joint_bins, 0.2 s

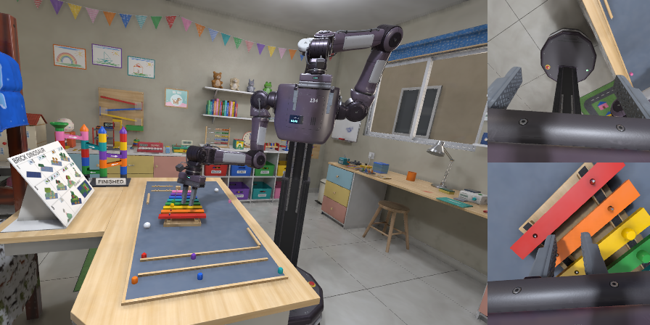R joints 4 -4 38 99 -26 -89 -5, 448 -420 93, 21 -3 -98, -14 -99 1, 28. L joints 164 13 -124 110 -50 63 -172, 374 27 523, 0 0 -100, 0 -100 0, 110. Torso joints 832. Base. Camera 1313 32 484, -95 -24 -20, -27 96 10

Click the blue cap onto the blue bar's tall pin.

120 128 110 133 137 137 143 66 128 128 128 128 128 128 128 255 128 128 128 128
